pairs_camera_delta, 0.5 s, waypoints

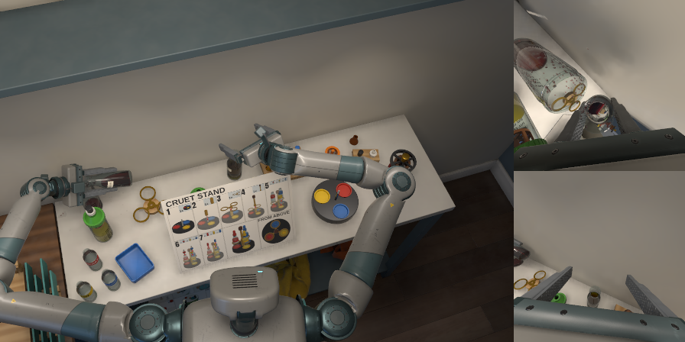R -53 -109 1649, -50 -31 81, 81 -49 32, 128. L -485 28 1706, 69 -12 71, 4 -98 -21, 55. Base. Camera 1678, 4 -49 -87

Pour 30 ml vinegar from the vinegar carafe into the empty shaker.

R: position x=+0 y=+0 z=+0 | L: position x=-2 y=+10 z=+17 rotation rx=-6.7 ry=-19.1 rz=+10.0 grip=-10
